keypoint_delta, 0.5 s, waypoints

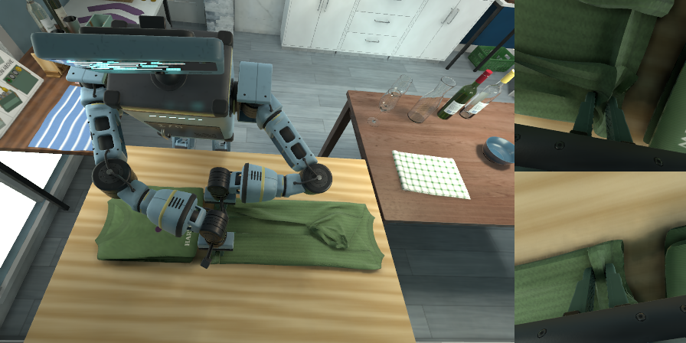R -66 872 188, 0 99 -14, -100 1 2, 16. L -66 873 365, -1 100 1, -100 -1 3, 16. Base. Camera 890, 7 85 52, 100 -9 0

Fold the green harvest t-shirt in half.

R500503500494500500506500500 L501503500505500500495500500 B500500500
